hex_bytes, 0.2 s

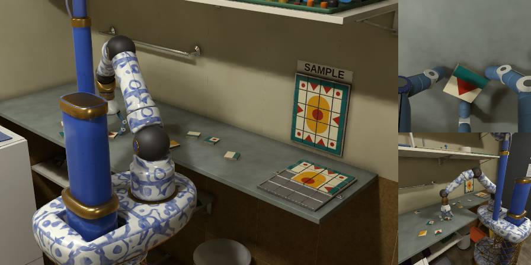R -356 824 1923, 1 100 1, 23 -1 97, 64, tips 0 -39 147, 35 20 146, -35 20 147. Base. Camera 838, 0 39 92, 100 -1 0

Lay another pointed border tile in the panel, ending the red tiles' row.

800800800800800800BBC8008578017DA7E67FF8277F2800800800800
